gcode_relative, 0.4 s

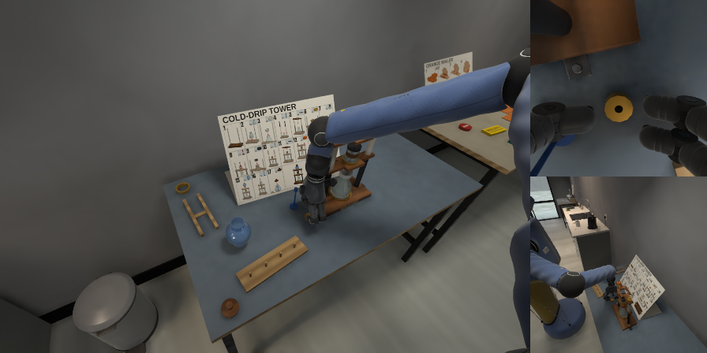R 682 -289 32, -1 -1 -100, -100 -4 1, 38, tips 0 -31 159, 15 29 160, -15 30 160. Base. Head -10 43. Camera 139 -21 774, 72 -13 -69, -18 -98 0

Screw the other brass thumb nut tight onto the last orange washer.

G91 G1 X1.6 Y0.0 Z-7.4 A0.0 B0.0 C0.0 S38.8
